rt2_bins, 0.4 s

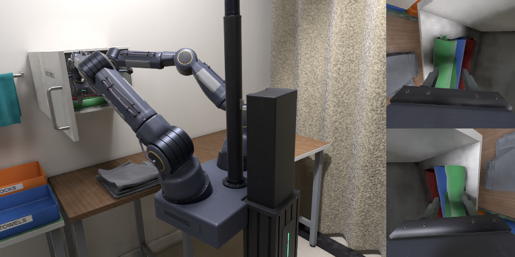R 713 -1 452, 66 -16 -73, -71 17 -68, 56. L 742 132 454, 68 -15 -72, 70 -17 69, 56. Base. Camera -556 752 665, 66 -70 -28, -74 -67 -6

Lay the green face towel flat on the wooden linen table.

0 113 130 136 127 121 128 126 114 129 136 126 122 128 124 128 128 128
